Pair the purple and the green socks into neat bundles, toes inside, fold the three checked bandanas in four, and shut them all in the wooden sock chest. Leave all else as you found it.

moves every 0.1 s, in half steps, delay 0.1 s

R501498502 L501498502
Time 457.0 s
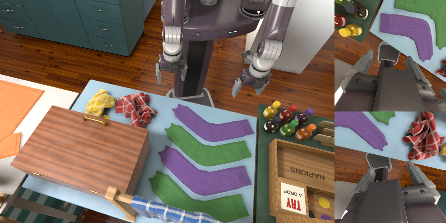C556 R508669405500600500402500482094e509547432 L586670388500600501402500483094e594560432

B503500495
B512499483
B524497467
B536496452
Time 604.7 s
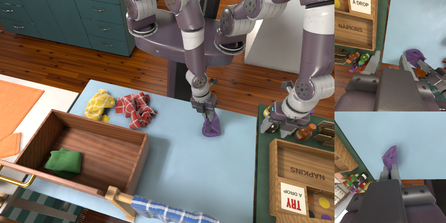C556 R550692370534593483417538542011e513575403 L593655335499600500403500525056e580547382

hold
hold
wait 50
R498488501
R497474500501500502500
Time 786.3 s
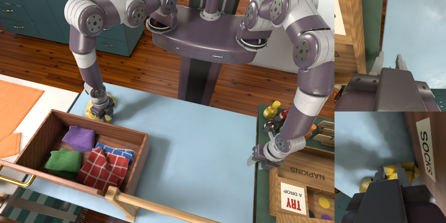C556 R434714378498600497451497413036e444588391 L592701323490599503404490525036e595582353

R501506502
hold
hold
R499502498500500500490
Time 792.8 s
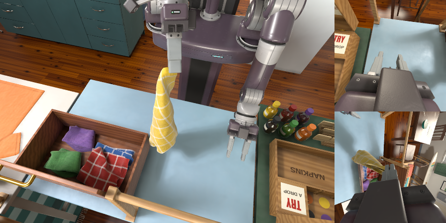C556 R509586332507578437508437423002e498525436 L564676321484568429405508529040e580573390

R493490443489500502500 L448470516472510514500
R488494444490502501500 L446472520473512515500
R486496444490502501500 L444474524473514515500
R484496442490504501500 L443474529475514517500
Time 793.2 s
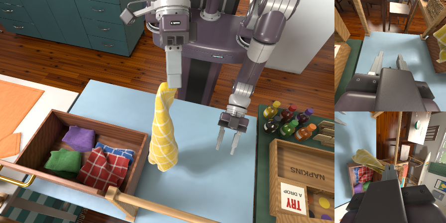C556 R508584320506574432508432427002e498527427 L553670324472551419407505536040e576574391

R484496442492504499500 L443476531478514517500
R484498445493506498500 L444478530480514517500
R485498455493506498500 L453484528483514514500
R489498469 L467488520488510510500
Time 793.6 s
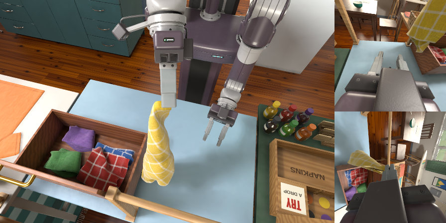C556 R505584308504570429504429430002e498531417 L541666330459535416410501544040e571577390

R494496484 L482492513492506507500
R498498494 L492496507
hold
R500498503
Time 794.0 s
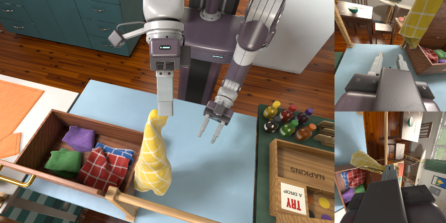C556 R504584305504570428504428430002e498532415 L539665331456531416411500546040e569579390

hold
hold
hold
R501496504
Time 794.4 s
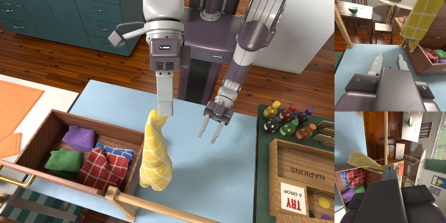C556 R504584305504570428504428430002e498532415 L539665331456531416411500546040e569579390

hold
hold
hold
hold
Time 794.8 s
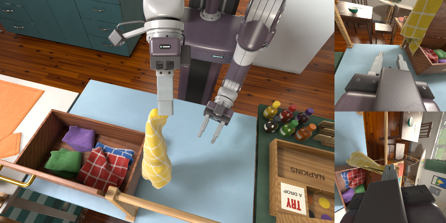C556 R504584305504570428504428430002e498531415 L539665331456531416411500546040e569579390

hold
hold
hold
R500498503
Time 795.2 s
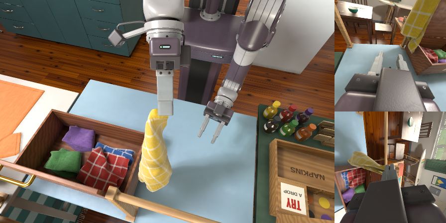C556 R504584305504570428504428430002e498531415 L539665331456531416411500546040e569579390

hold
hold
hold
hold
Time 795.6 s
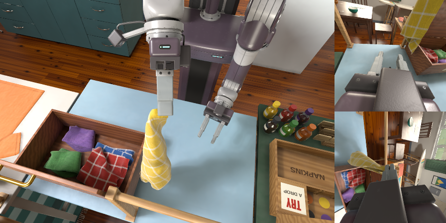C556 R504584305504570428504428430002e498531415 L539665331456531416411500546040e569579390

hold
hold
hold
hold
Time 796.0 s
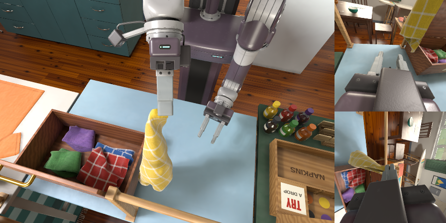C556 R504584305504570428504428430002e498531415 L539665331456531416411500546040e569579390

hold
hold
hold
hold
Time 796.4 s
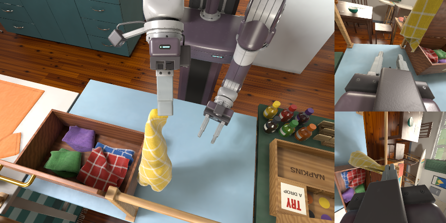C556 R504584305504570428504428430002e498531415 L539665331456531416411500546040e569579390

hold
hold
hold
hold
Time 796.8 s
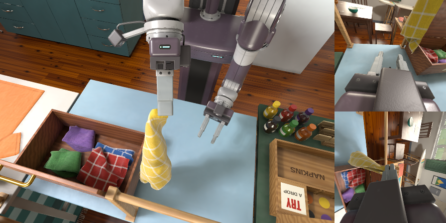C556 R504584305504570428504428430002e498531415 L539665331456531416411500546040e569579390

hold
hold
hold
hold
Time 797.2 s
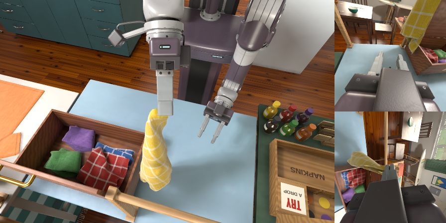C556 R504584305504570428504428430002e498531415 L539665331456531416411500546040e569579390

hold
R503498503499504498500
R504498502499508496500
R507498502501512492500
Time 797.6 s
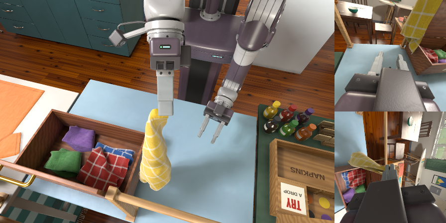C556 R505584305503569428501428431002e498531415 L539665331456531416411500546040e569579390

R510498502504516489500
R511498501505520488500
R511498501504522486500
R513498499502522485500
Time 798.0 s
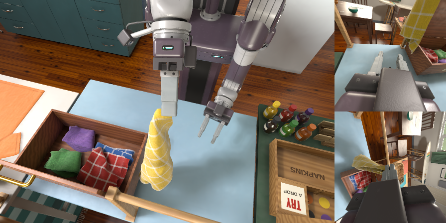C556 R507584305500571430485431429002e500532414 L539665331456531416411500546040e569579390

R511500501504522486500
R511498501502524487500
R513498499501524486500
R513498499501524486500
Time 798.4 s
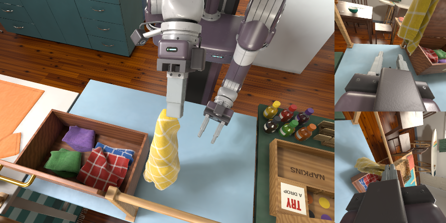C556 R509584305495573432466435432002e502533412 L539665331456531416411500546040e569579390

R511498501502522487500
R511498501501522489500
R511498501499524487500
R514498501499524487500
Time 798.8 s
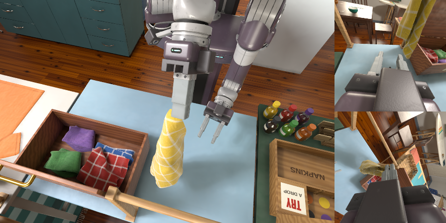C556 R512584304491575434449440439002e504535410 L539665331456531416411500546040e569579390

R514498501499524487500
R511498501499524487500
R511498501499524487500
R511498501498524489500
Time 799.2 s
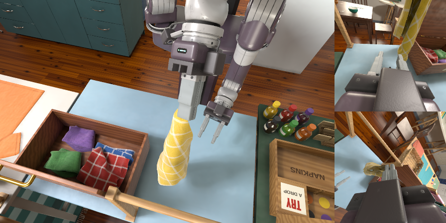C556 R514584304487576436435444448002e505536409 L539665331456531416411500546040e569579390

R511498501498524489500
R511496501498522489500
R511498501496520490500
R508498501496516493500
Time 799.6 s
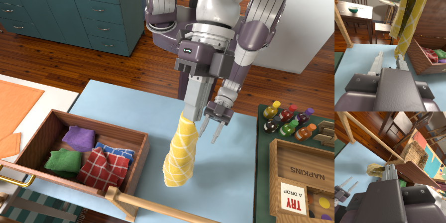C556 R517584303482576438422450462002e508538406 L539665331456531416411500546040e569579390

R504498502499510496500
R500498503500504497500
R500498503
hold
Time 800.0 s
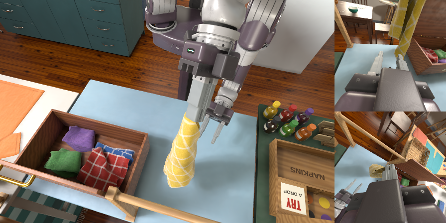C556 R518584303481576438419452466002e509538405 L539665331456531416411500546040e569579390

hold
hold
hold
hold
